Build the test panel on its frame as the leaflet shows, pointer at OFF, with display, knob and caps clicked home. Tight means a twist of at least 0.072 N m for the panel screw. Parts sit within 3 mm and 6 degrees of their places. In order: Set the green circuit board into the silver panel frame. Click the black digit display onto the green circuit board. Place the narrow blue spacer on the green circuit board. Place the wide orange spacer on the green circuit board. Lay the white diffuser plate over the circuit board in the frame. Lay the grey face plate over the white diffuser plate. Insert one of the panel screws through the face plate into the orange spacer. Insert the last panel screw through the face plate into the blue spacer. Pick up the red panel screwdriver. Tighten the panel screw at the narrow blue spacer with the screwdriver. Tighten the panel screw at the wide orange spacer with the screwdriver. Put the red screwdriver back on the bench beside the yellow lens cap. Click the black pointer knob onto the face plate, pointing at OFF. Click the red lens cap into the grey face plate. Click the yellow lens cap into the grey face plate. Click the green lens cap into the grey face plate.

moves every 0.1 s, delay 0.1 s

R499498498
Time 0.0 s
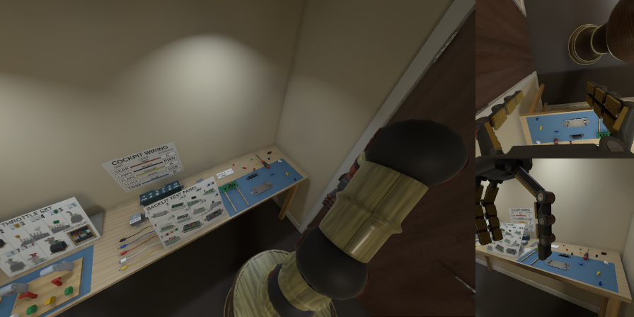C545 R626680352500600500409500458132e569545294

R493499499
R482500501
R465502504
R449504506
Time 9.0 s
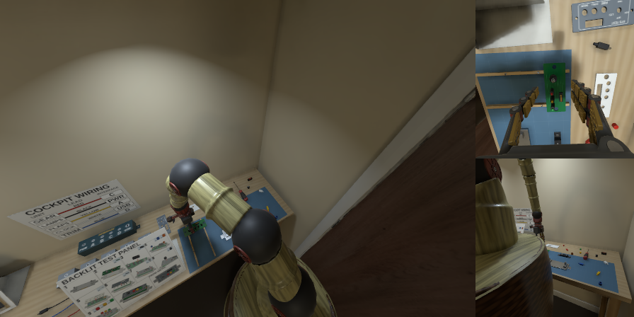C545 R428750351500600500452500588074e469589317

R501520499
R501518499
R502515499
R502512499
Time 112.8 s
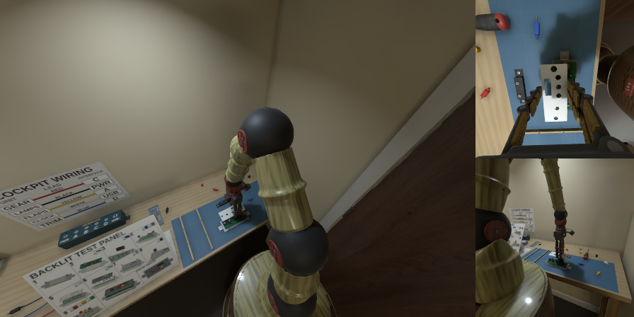C545 R496711359500600500549500413056e516550313

R510499484
R510498485
R507499489
R504501493
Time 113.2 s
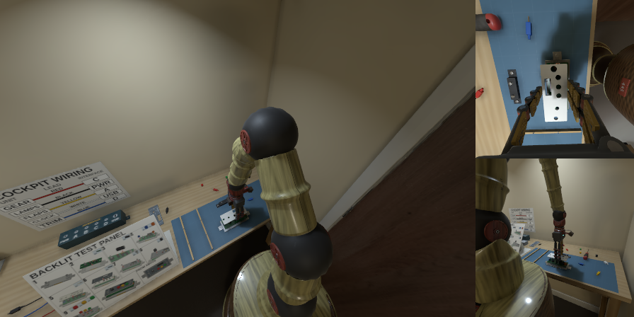C545 R499711354499600500548500413056e517548311

R502505497500500499500
R501507499
R501507500
R501505499
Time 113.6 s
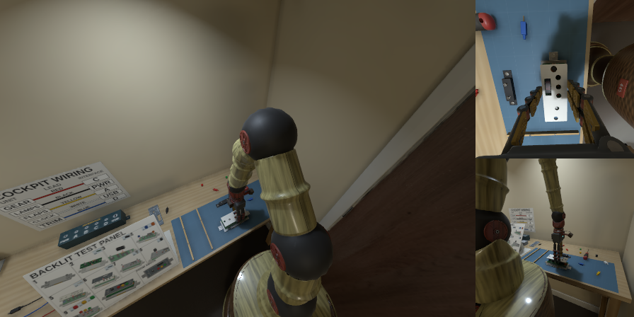C545 R500713352500600500548500413056e516549312

R502504499
R502503499
hold
hold
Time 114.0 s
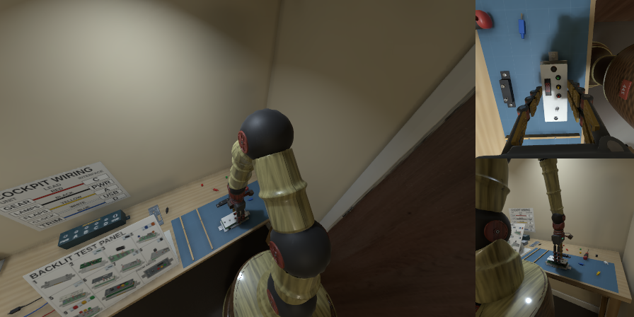C545 R500716352500600500548500413056e516551314

hold
R501500499
R501502499
R501504499
R501503500
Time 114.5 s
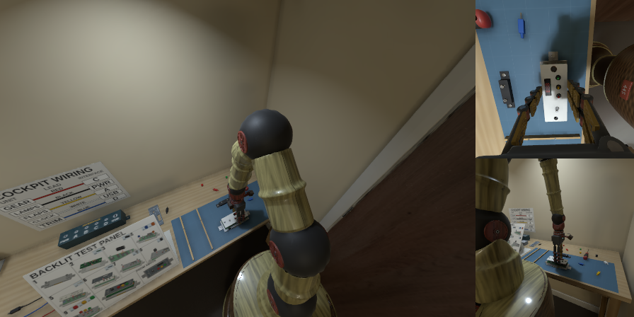C545 R500716352500600500548500413056e515551315

hold
hold
R501502499
R501500499
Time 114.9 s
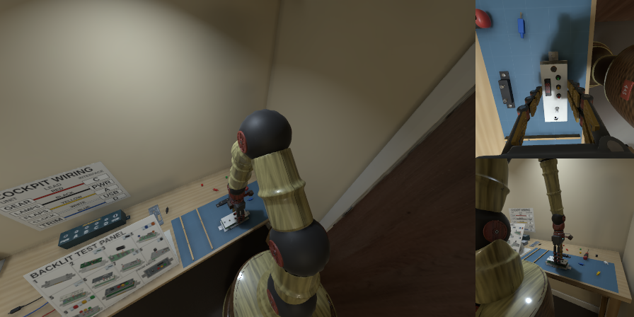C545 R500716353500600500548500413056e515551315

R501500500
R500500500
hold
R500500499
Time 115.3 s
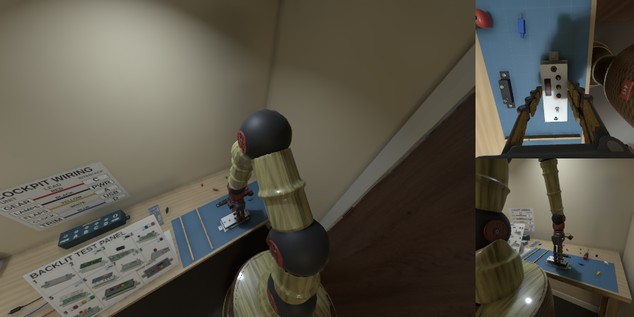C545 R500716353500600500549500413056e515551315

R501500498
R502500498500501500500
hold
R503500498
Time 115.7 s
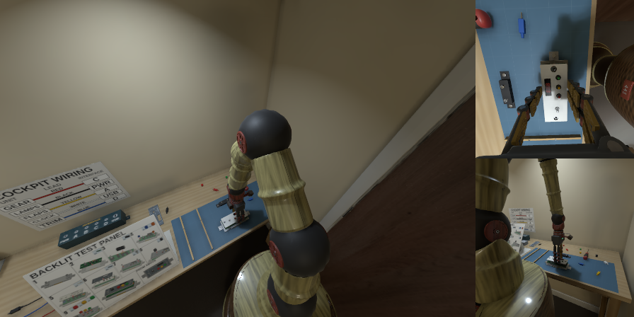C545 R500716353501600500548500412056e515551315

R503499500500499501500
R502499500
R501498501500500500500
hold
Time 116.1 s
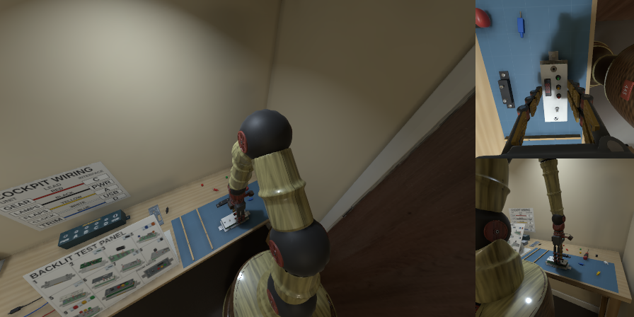C545 R500717352500600500548500412056e516551315

R501499500
hold
R502500499
R502501499
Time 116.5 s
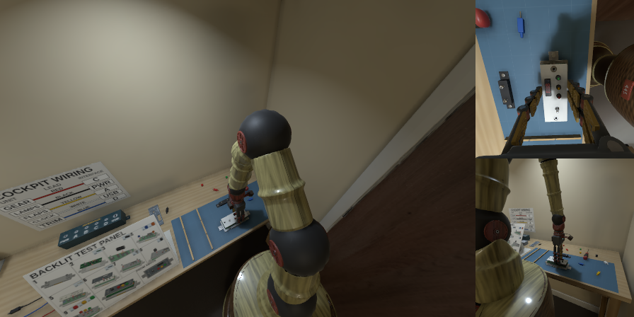C545 R500717353500600500548500412056e515552315

hold
hold
hold
R502501499500500500516
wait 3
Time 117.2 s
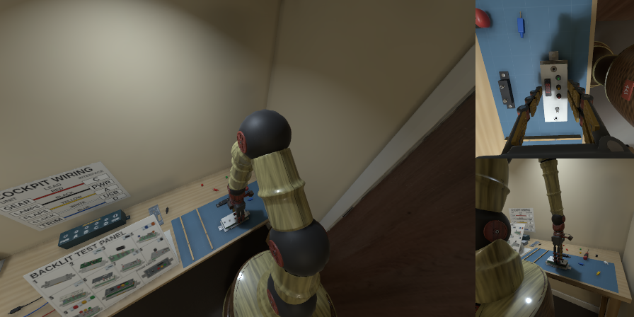C545 R500717353500600500548500412056e515552315

hold
hold
hold
hold
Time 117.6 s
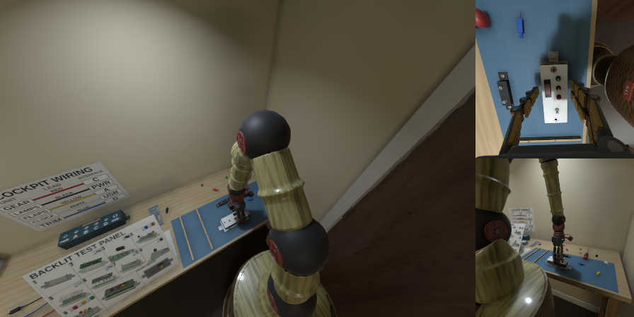C545 R500718352500600500548500412072e515552315

R501492499
R501481499
R491472501500503500500
R475471502500509500500
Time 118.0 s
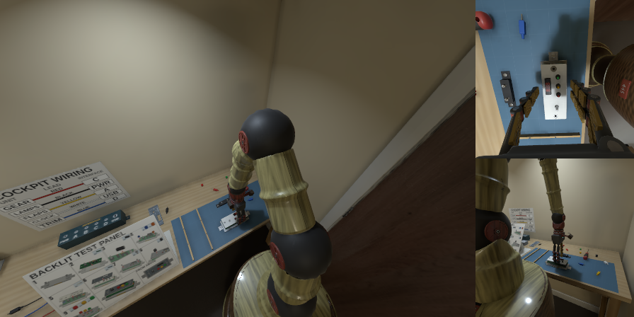C545 R500713352500600500548500412072e516550313

R456478504500516500500
R443489505499520500500
R435497506499523500500
R434500506500524501500
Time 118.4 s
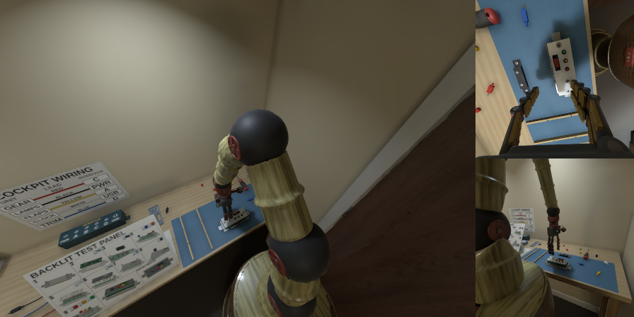C545 R482706355501600500527500404072e511547308

R434499505500524501500
R435498504500524501500
R434498505500524502500
R434500505500524502500
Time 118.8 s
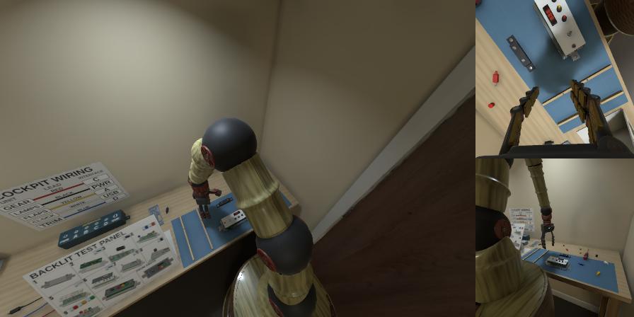C545 R456706356501600500494500400072e498552309

R434499506500524501500
R434499506500524501500
R434499506500524501500
R434499505501524502500
